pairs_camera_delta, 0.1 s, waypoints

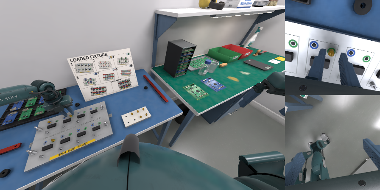R 420 43 329, 0 70 71, 96 21 -21, 110. L -444 112 574, 0 70 71, 90 -31 30, 26. Base. Camera 534, 0 -70 -72

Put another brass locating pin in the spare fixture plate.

R: position x=+0 y=+0 z=+0 rotation rx=+0.5 ry=-0.4 rz=+0.3 | L: position x=+116 y=-22 z=-16 rotation rx=-0.4 ry=-0.1 rz=+0.0 grip=-1 | base forward=+0 left=+0 turn_left=+0.0
